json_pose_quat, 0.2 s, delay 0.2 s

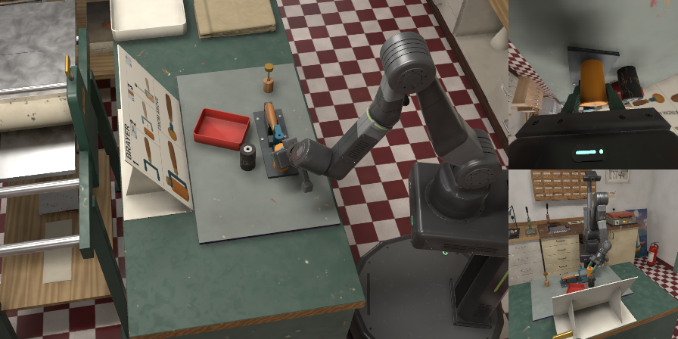R 556 -60 78, 35 -59 -73, 86 51 0, 44. Base. Camera 534 1076 1492, 5 -60 -80, -99 -10 1
{"arm": {"position": [0.556, -0.060, 0.078], "rotation": [0.320, 0.457, 0.809, -0.184], "gripper": 0.044}, "base": [0.000, 0.000, 0.000]}

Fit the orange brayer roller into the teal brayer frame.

{"arm": {"position": [0.564, -0.090, 0.077], "rotation": [0.321, 0.457, 0.809, -0.184], "gripper": 0.035}, "base": [0.000, 0.000, 0.001]}
